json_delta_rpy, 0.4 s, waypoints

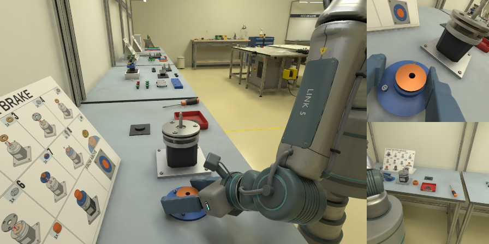R 495 381 27, 64 -59 -49, -65 -76 7, 76. Base. Camera 437 813 376, 18 -91 -38, -98 -19 0

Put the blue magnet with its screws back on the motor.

{"arm": {"position": {"x": -0.2, "y": -0.3, "z": 0.3}, "rotation": {"roll": 0.1, "pitch": 0.0, "yaw": 0.1}, "grip": 0.50}}
